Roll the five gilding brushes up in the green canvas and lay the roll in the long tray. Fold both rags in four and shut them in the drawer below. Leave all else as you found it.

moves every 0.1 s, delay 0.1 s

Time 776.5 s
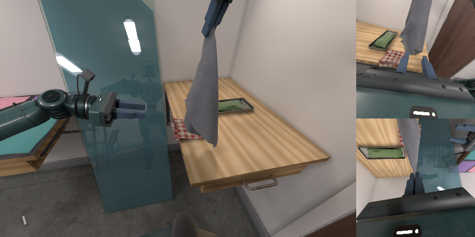C538 R518510349476587544412500452002e588499293 L476557337597521515516500401033e376552270 E502538

R488500488500490500500 L487500501500508500500
R488500488500490500500 L487501501500508500500
R489500489500489500500 L487501501500508500500
R489500489500489500500 L489500500500508499500e504508505
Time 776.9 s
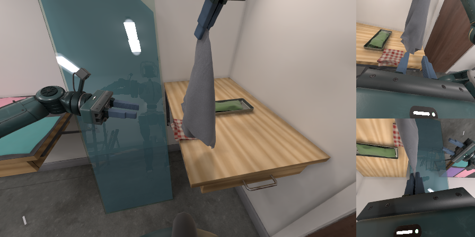C538 R514510344470587540420500440002e588500293 L470558337598521504504500400033e377553272 E502538

R489500487500490500500 L491500499500507499500e505509506
R488500486500490500500 L492501499500506500500e504506505
R488500486500490500500 L494500499500505500500e503503504
R489500486499490500500 L495500498500505500500e503503504
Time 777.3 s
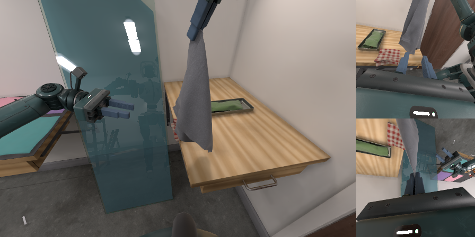C538 R509510338464587535430500429002e588500294 L466558337598520494494500400033e379555274 E502538

R489500486499490500500 L495500498500505500500e503503504
R489500486500490500500 L495500498500505500500e503503504
R488500486500490501500 L495500498500505500500e503503504
R489500486500489501500 L495500498500505500500
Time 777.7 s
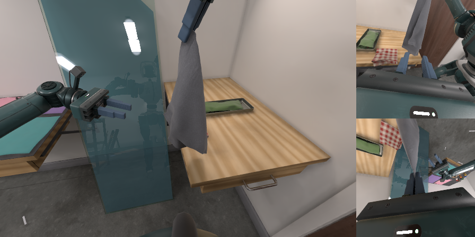C538 R504510332460587530441500419002e586501295 L464558336597520487487500401033e380557275 E502538

R489500486500489500500 L495500498500505500500
R489500486500490500500 L495500498500505500500
R488500486500490500500 L495500498500505500500
R490500488500492500500 L496500499500504500500
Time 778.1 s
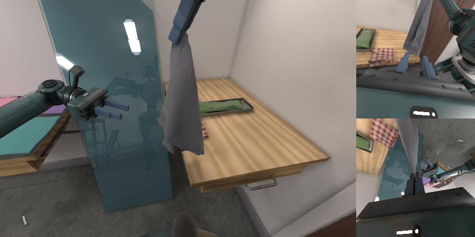C538 R499510327455587523454500411002e585502296 L462558335596520480480500402033e382557277 E502538

R493500491500494500500e498498500 L497499499501503500500
R496500494499496500500 Le502503502
L500500500500501500500
R500500500
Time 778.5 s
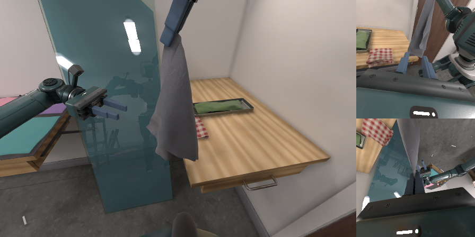C538 R497510323454587519461500408002e584501296 L461558335595520477476501403033e383558278 E502538

hold
hold
hold
hold
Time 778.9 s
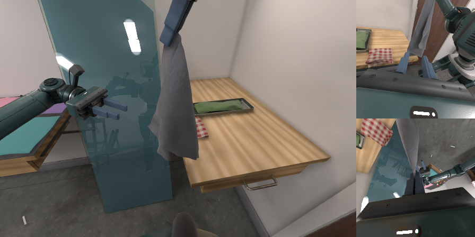C538 R497510323454587519461499408002e584502296 L461558335595520476476500403033e383558279 E502538

hold
hold
hold
hold
